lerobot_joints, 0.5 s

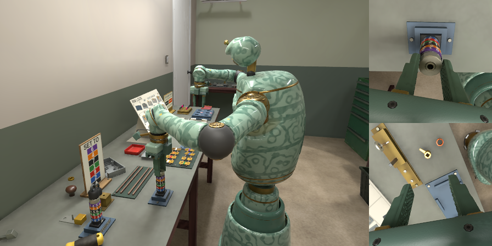R joints 135 82 -114 120 -121 118 -78, 395 -397 199, 0 0 -100, -97 26 0, 50. L joints 92 77 -83 122 123 -109 69, 407 353 120, -1 0 -100, -21 -98 1, 30. Torso joints 265. Base. Camera 134 1109 558, 22 -93 -30, -97 -23 0
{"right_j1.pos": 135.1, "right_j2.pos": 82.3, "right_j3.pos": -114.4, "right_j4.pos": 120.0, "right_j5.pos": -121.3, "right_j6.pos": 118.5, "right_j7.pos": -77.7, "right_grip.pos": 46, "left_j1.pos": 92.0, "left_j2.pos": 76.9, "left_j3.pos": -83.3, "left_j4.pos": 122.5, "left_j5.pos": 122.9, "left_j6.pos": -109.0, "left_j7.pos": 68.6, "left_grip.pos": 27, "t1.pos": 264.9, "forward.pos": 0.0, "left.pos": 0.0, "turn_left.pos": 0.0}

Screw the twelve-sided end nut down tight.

{"right_j1.pos": 135.3, "right_j2.pos": 82.3, "right_j3.pos": -114.3, "right_j4.pos": 120.1, "right_j5.pos": -121.4, "right_j6.pos": 118.8, "right_j7.pos": -77.8, "right_grip.pos": 46, "left_j1.pos": 88.5, "left_j2.pos": 77.2, "left_j3.pos": -79.4, "left_j4.pos": 122.7, "left_j5.pos": 122.8, "left_j6.pos": -109.4, "left_j7.pos": 4.6, "left_grip.pos": 1, "t1.pos": 263.9, "forward.pos": 0.1, "left.pos": 0.0, "turn_left.pos": 0.0}
